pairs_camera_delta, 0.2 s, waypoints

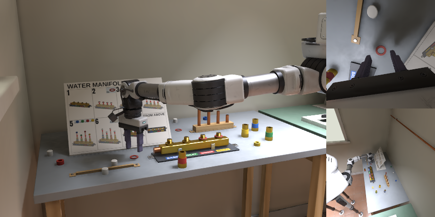R -110 145 1199, 2 97 24, -77 -14 62, 50. Base. Camera 1292, -2 -97 -24

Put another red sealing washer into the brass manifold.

position x=-1 y=+30 z=+8 | base forward=+0 left=+0 turn_left=+0.0
